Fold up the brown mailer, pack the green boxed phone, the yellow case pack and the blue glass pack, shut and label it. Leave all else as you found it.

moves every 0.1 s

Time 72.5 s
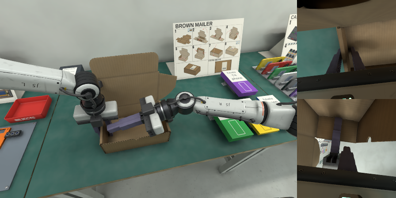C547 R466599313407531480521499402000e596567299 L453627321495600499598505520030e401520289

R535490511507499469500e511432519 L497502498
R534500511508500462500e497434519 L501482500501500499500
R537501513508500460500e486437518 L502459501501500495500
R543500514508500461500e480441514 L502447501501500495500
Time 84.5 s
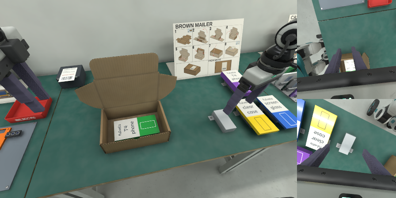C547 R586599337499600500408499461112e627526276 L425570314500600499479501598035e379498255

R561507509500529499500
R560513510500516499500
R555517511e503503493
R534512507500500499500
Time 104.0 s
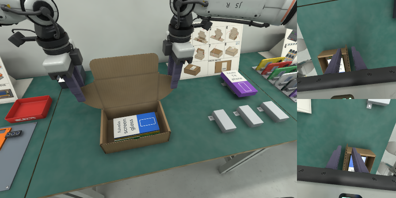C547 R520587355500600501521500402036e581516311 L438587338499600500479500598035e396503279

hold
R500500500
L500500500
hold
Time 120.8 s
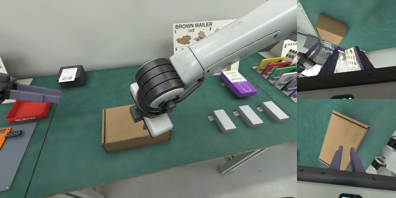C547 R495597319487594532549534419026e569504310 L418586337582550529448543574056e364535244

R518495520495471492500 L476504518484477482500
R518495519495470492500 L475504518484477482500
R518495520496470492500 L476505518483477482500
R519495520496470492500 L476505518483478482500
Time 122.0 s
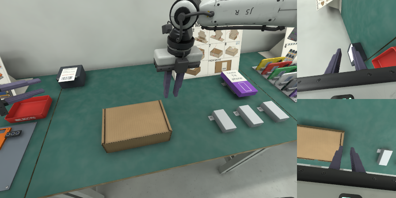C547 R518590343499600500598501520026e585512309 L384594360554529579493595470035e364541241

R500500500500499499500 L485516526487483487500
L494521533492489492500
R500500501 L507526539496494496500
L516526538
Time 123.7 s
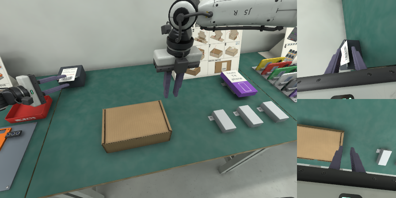C547 R518590343500600500598500521026e584512309 L392609388546532583508591460028e378552268

hold
hold
L500500500
L500500500500500500485
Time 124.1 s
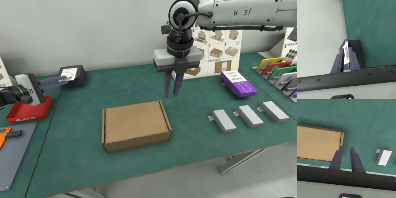C547 R518590343500600500598500521026e584512309 L392608388546532583508591460015e378552267

hold
hold
hold
hold
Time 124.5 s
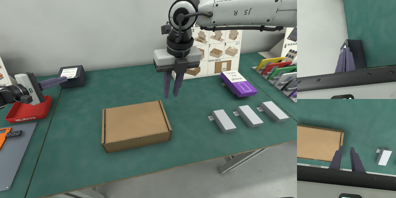C547 R518590343500600500598500521026e584512309 L392607388546531583508592462000e378551268

hold
L500497497498500500500
L501487495
L505468487
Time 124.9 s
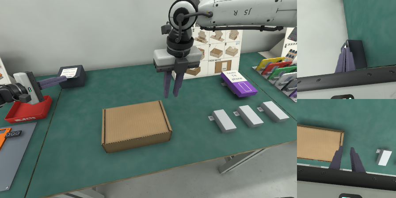C547 R518590343500600500598500521026e584512309 L392605387546532583508591460000e376549266

L511456481
L526467474501500500500
L541484470503500500500
L549494469504501501500
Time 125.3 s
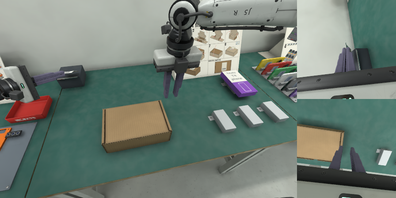C547 R518590343500600500598500521026e584512309 L403591377545530584508592462000e367541251

L550499470504501501500
L543500474504501500500
L535501478503501500500
L533501480503501500500
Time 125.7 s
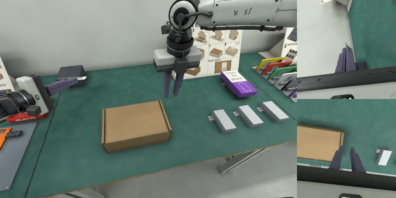C547 R518590343500600500598500521026e584512309 L422591365545527585507594467000e365550241

L534500479503501500500
L536501478503500500500
L538500477503500500500
L542501473504500500500
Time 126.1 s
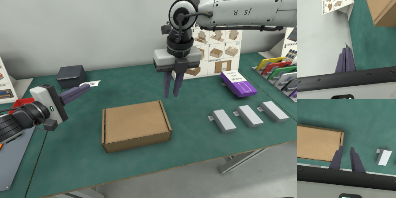C547 R518590343500600500598500521026e584512309 L438592355545524586506595471000e368564234

L547501470504500501500
L549501470504500501500
L549500470504500500500
L549501469504500500500
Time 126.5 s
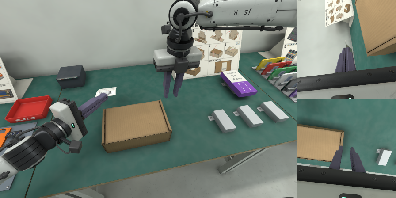C547 R518590343500600500598500521026e584512309 L459592342544519588505597477000e377582229

L549502468504501501500
L549504467505501501500
L548506466504500500500
L547508465504500500500
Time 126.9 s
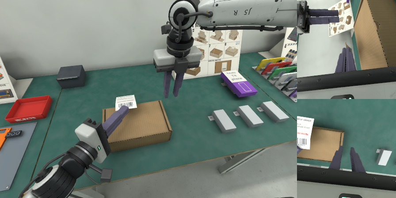C547 R518590343500600500598500521026e584512309 L480594328544514589503598483000e394598221

L541508469504500501500
L524505482
L508502494
hold
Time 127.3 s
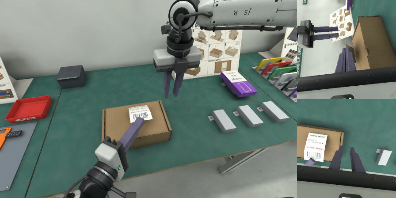C547 R518590343500600500598500521026e584512309 L491596319543511589503599486000e406604212

hold
hold
hold
L499500501
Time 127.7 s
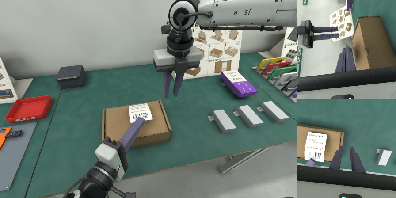C547 R518590343500600500598500521026e584512309 L492596319544511589503599486000e405604212

hold
hold
hold
Le495499504
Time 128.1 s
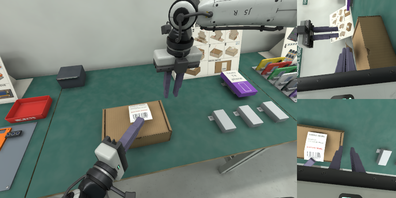C547 R518590343500600500598500521026e584512309 L491596319544511589503599486000e405604213

Le489496512
Le485494518
Le484493520
R491502499 L499504499e487494514
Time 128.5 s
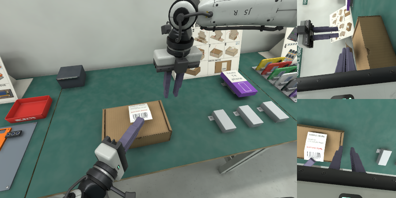C547 R518590343500600500598500521026e584512309 L491596319544511589503599486000e400602219

R473505498 L499513498
R459508496 L499518497
R454508496 L499515497
R454510496e459503508 L500511498
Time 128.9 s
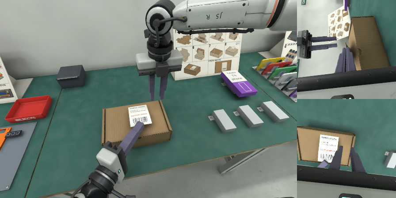C547 R503593341500600500598500521026e571513313 L491602318544511589503599486000e399601217

R456512496 L501509498
R464520497 L501507498
R478532498 L500503499
R491536499501499501500
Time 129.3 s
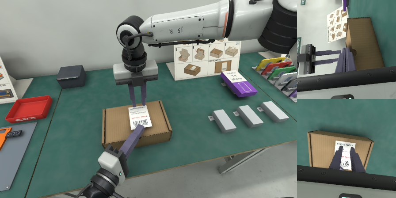C547 R487602340501600499598499521026e556518315 L491605318544511589503599486000e400602215

R498525500
R500512500
R500505501
L500500499500500500514
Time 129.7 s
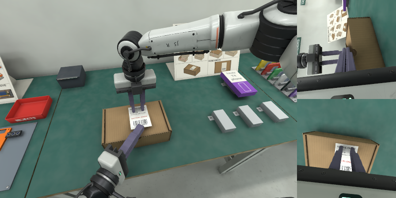C547 R486608340500600501598500521026e555521316 L491605318544511589503599486000e400602215

hold
hold
hold
hold
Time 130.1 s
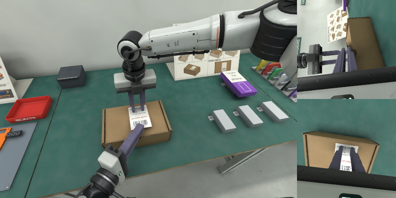C547 R486608340500600501598500521026e555521316 L491604318544510589503599487013e400602215

hold
L494502494499504499500
L481500483500511498500
R500505500 L467498478499514497500
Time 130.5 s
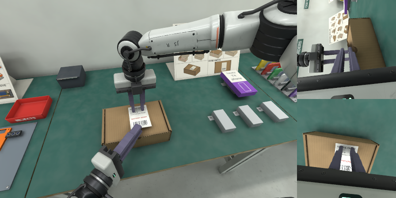C547 R486608340500600501598500521026e555521316 L487604315550510586503599487014e392597213

L461493482496514497500
R501502496 L462491489495513497500
R502496489 L465491492495511497500
R504491482 L466492493495509497500
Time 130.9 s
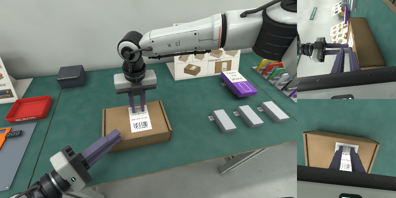C547 R487608337500600501598500522026e557520316 L471600308567513573504598479014e378578203

R504498485 L463489497497506498500
R502511489 L458487502
R501512494 L456486505
R501504497 L455485506
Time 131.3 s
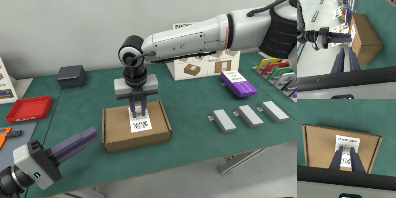C547 R488608333500600501598500521026e558520316 L454595308571514569504597476014e377571194

R503498489e502493498 L455485507e502494489
R505492479 L458485507e502497493
R504497481 L473489505
R502509488 L490496502
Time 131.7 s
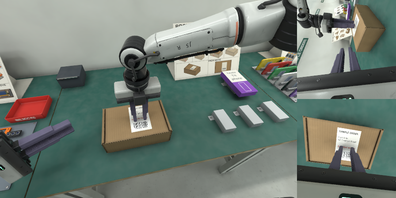C547 R489607327500600501598500521026e560516315 L437589310571514569504597476014e377568190

R501511495 L498500502
R501504497 L499500501
R502498489
R504492480
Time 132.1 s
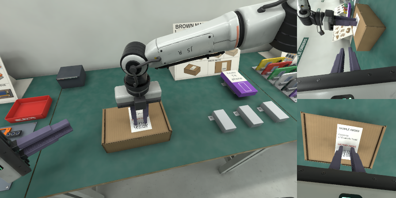C547 R490608324500600501598500522026e561516315 L437589310571513569505597476014e377568190

R504497483
R503509488
R501511494
R500505498
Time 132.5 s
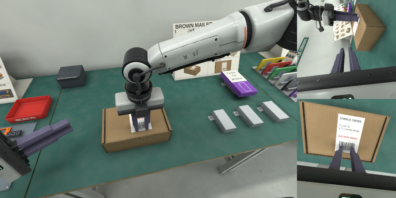C547 R491609319500600501598500521026e562516315 L437589310571513570505597477014e377568190

hold
hold
hold
R503484499499500500540 L497495500500501500540
R508465500499500500540 L493491499500501500540
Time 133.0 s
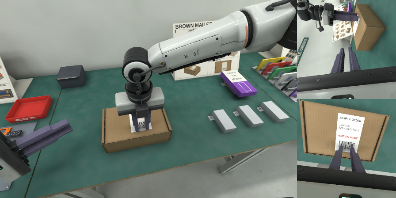C547 R492606318500600501598500521026e563514314 L436588310571513569505597477014e377568190

R520460505499500500540 L492489498500500500540
R533468508499500499540 L492489498500500500540
R541475510499500499540e539487487 L492489498500500500540
R544479511500500500540 L492489498500500500540
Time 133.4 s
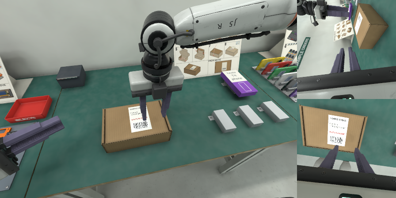C547 R504591321500600500598500521065e577508310 L433583309571513569504597477014e376565188

R544480510500500500540 L492488498500500499540
R544481510500500499540 L493489499500500500540
R544481511500500499540 L496494499500500500540
R542482510500500499538 L499498500500500500540
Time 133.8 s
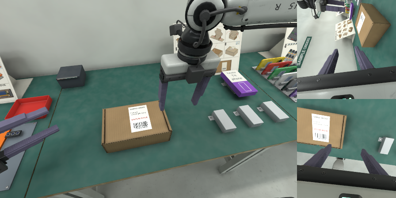C547 R524583326499600501598501521108e595507302 L430579308571513569505597476066e376564187

R526489505e517498488 L500500500500500500540
R508496502 L500500500500500500540
hold
hold
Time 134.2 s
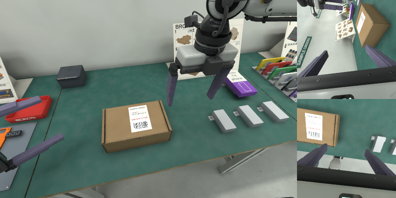C547 R531580328500600501598500522128e600507299 L430579308571513569505597476128e376564187

hold
hold
hold
hold
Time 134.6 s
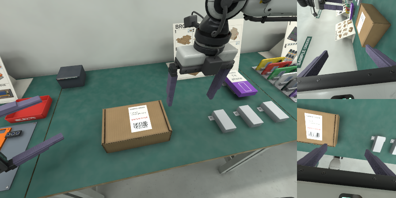C547 R531580328500600501598500521128e600507299 L430579308571513569505597476128e376564187

hold
hold
hold
hold
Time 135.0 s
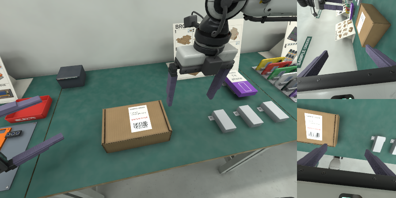C547 R531580328500600501598500521128e600507299 L430579308571513569505597476128e376564187

done
